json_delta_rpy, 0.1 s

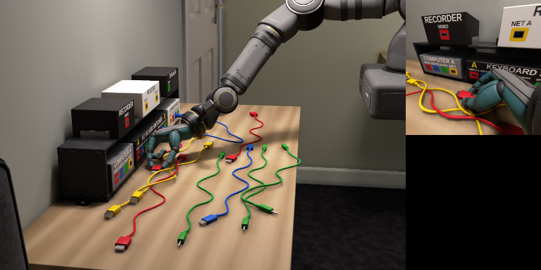R 623 279 771, 8 72 -69, 100 -4 7, 8, tips 15 24 105, 13 52 105, 5 37 61. Base. Camera 321 1387 1165, 17 -95 -28, -98 -18 -1

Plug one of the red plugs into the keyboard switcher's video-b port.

{"arm": {"grip": 0.00, "thumb": {"thumb_x": 0.2, "thumb_y": 1.0, "thumb_z": 0.2}, "index": {"index_x": 0.2, "index_y": -1.1, "index_z": -0.2}, "middle": {"middle_x": 0.0, "middle_y": 0.2, "middle_z": -2.0}}}
